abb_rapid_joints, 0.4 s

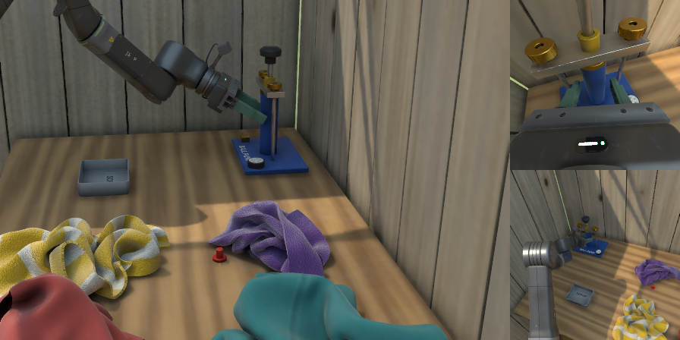R joints -23 59 74 -103 31 125, 810 217 106, 85 -19 -50, -22 -98 0, 56. Torso joints 411. Base. Camera 549 -1298 575, 15 92 -37, 99 -16 2
MoveAbsJ [-23.3,59.1,74.0,-103.0,31.3,125.0], vmax, fine, tool0;
g_MoveTo 55.8;
Set_torso [411.0];
Set_base [0.0,0.0,0.0];

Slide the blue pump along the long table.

MoveAbsJ [-22.0,62.3,69.6,-102.6,30.1,123.5], vmax, fine, tool0;
Set_base [-0.1,-0.2,0.0];
